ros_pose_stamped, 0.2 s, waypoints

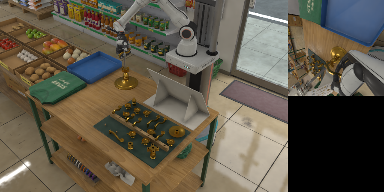R 438 -285 1021, 31 95 5, 32 -5 -95, 0, tips 24 54 153, 26 79 156, 9 64 89, -15 61 80, -31 59 72. Base. Camera 1674 1130 2041, -56 -56 -61, -70 71 -1
pose: {position: {x: 0.4380, y: -0.2849, z: 1.0214}, orientation: {x: -0.689, y: -0.001, z: -0.229, w: 0.688}}
gripper: {position: 0.0000}
thumb: {thumb_x: 0.0242, thumb_y: 0.0539, thumb_z: 0.1532}
index: {index_x: 0.0261, index_y: 0.0789, index_z: 0.1558}
middle: {middle_x: 0.0094, middle_y: 0.0638, middle_z: 0.0893}
ring: {ring_x: -0.0146, ring_y: 0.0609, ring_z: 0.0796}
little: {little_x: -0.0311, little_y: 0.0590, little_z: 0.0724}
base: {forward: 0.0000, left: 0.0000, turn_left: 0.000}

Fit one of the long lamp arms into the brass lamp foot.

pose: {position: {x: 0.4256, y: -0.2602, z: 1.0266}, orientation: {x: -0.689, y: -0.008, z: -0.225, w: 0.689}}
thumb: {thumb_x: 0.0255, thumb_y: 0.0615, thumb_z: 0.1494}
index: {index_x: 0.0277, index_y: 0.0710, index_z: 0.1513}
middle: {middle_x: 0.0094, middle_y: 0.0638, middle_z: 0.0892}
ring: {ring_x: -0.0150, ring_y: 0.0614, ring_z: 0.0793}
little: {little_x: -0.0304, little_y: 0.0589, little_z: 0.0723}
base: {forward: 0.0000, left: 0.0001, turn_left: 0.000}
